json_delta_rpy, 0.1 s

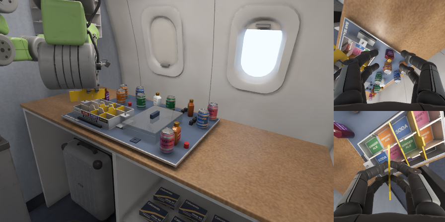R 372 140 158, 4 7 -100, -46 -89 -8, 0, tips 18 -6 146, 18 6 146, -18 6 145, -18 -6 145. L 481 321 221, 10 -14 -98, 82 57 0, 49, tips 18 33 146, 18 -33 146, -18 -33 146, -18 33 146. Base. Camera -196 -629 435, 79 48 -38, 54 -84 5

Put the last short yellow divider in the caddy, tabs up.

{"right": {"position": {"x": 8.7, "y": 3.1, "z": -0.1}, "rotation": {"roll": -0.5, "pitch": 0.2, "yaw": 5.7}}, "left": {"grip": 0.40}}
